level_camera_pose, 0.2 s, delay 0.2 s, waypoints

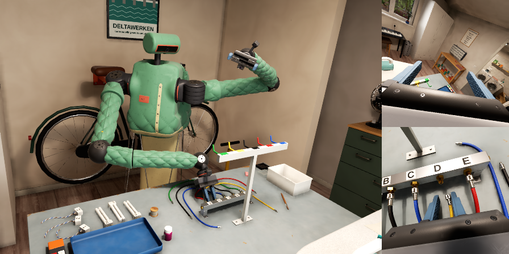R 164 766 1192, 33 77 -55, -86 0 -51, 28. L 235 98 1267, -27 7 -96, -93 -29 24, 110. Camera 784, 3 31 95, 100 -8 0
R541692548533577445414500449028 L559524567473507404407471524110

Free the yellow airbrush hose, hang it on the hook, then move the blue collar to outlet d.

R541679555541577451423500436028
